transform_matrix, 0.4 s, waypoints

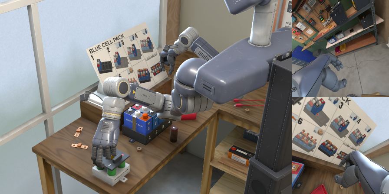R 628 -140 199, 0 0 -100, 100 2 0, 16, tips 15 25 124, 16 69 125, 7 43 74, -10 40 66, -21 39 60. L 226 457 230, 0 0 -100, 62 -79 0, 34, tips 15 -22 124, 24 -71 125, 6 -72 125, -10 -40 66, -21 -39 60. Base. Camera -666 954 1085, 68 -51 -52, -60 -80 1
right matrix: -0.020 1.000 0.003 0.628 1.000 0.020 0.003 -0.140 0.003 0.003 -1.000 0.199; gripper: 0.016; thumb: 0.015 0.025 0.124; index: 0.016 0.069 0.125; middle: 0.007 0.043 0.074; ring: -0.010 0.040 0.066; little: -0.021 0.039 0.060
left matrix: 0.785 0.619 0.003 0.226 0.619 -0.785 -0.003 0.457 0.001 0.004 -1.000 0.230; gripper: 0.034; thumb: 0.015 -0.022 0.124; index: 0.024 -0.071 0.125; middle: 0.006 -0.072 0.125; ring: -0.010 -0.040 0.066; little: -0.021 -0.039 0.060
base: 0.000 0.000 0.000

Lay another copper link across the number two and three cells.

right matrix: 0.239 0.971 -0.002 0.636 0.971 -0.239 -0.003 -0.273 -0.003 -0.002 -1.000 0.181; index: 0.016 0.068 0.125
left matrix: 0.785 0.619 0.003 0.226 0.619 -0.785 -0.004 0.457 0.001 0.005 -1.000 0.230; middle: 0.006 -0.072 0.126; little: -0.022 -0.039 0.059
